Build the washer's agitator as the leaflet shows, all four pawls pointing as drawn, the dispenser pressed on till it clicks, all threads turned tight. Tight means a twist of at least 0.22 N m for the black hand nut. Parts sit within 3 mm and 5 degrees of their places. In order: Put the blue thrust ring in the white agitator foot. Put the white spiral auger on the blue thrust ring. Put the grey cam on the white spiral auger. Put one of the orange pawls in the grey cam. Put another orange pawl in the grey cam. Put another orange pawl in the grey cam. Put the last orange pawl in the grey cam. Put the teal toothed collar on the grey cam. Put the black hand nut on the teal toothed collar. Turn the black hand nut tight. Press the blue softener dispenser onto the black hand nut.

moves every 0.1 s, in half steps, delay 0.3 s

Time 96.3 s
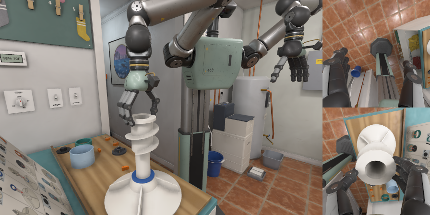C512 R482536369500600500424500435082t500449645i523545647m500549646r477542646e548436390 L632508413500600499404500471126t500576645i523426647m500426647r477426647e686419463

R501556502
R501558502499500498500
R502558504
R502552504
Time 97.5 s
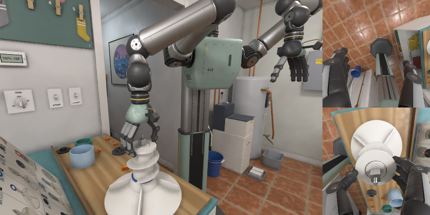C512 R482561370500600500424500435082t500449645i523545646m500549646r477542646e543451381 L632508413500600499404499471126t500576645i523426647m500426647r477426647e686419463

Rt500511502i500502502m500495502r500502502
Rt500494504i500531498m500505503r500529501
Rt500480502i500547490m500519501r500554486
R498502501t500476499i500542487m500522499r500546485
Rt500481497i500522488
Rt500492498i500510493r500511492
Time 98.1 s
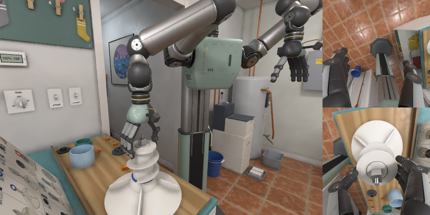C512 R483561370500600500424500435089t500447647i523563648m500554649r477560649e544451381 L632508413500600499404499471126t500576645i523426647m500426647r477426647e686419463

Rt500495498m500502499r500508494
Ri500506495
R501488502r500504497
R500470500i500504497
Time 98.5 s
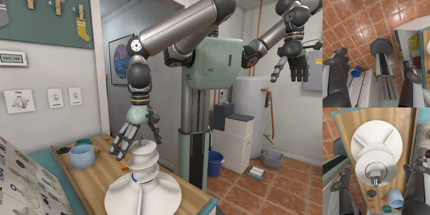C512 R482562370500600500424500435126t500427646i523595636m500574647r477597633e544451381 L632508413500600499404500471126t500576645i523426647m500426647r477426647e686419463

R497446503
R493424514i500504496
R488436522500512500500t500504500i500503497m500496500e500454520
R483476531500536500500t500508500m500493500
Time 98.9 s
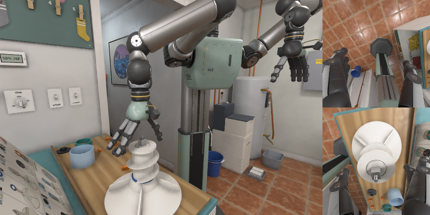C512 R482557369500600500424500435126t500425645i523599633m500574647r477603629e544449382 L632508412500600499404500471126t500576645i523426647m500426647r477426647e686419463

R477510542500554500500t500510500m500491500
R470528552500562500500t500510500m500490500
R466536558501566502500t500509500m500490500
R465536560501566502500t500508500m500490500e455512482
